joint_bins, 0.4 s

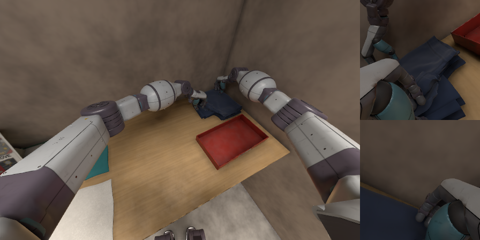R joints 77 36 -58 45 69 -44 -7, 957 -425 64, 4 2 -100, 99 15 4, 36, tips 22 30 153, 30 87 154, 5 86 154. L joints 83 7 -85 59 88 -39 -26, 798 -232 55, 4 -12 -99, -36 93 -12, 24, tips 21 -36 153, 30 -80 155, 6 -81 154. Torso joints 525. Base. Camera 157 -9 696, 64 -7 -77, -12 -99 0

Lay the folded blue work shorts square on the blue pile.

128 128 128 128 128 128 128 77 128 128 128 128 128 128 128 128 128 127 127 129 126 128 128 126 52 128 128 128 128 128 128 128 128 128 128 128 128 128
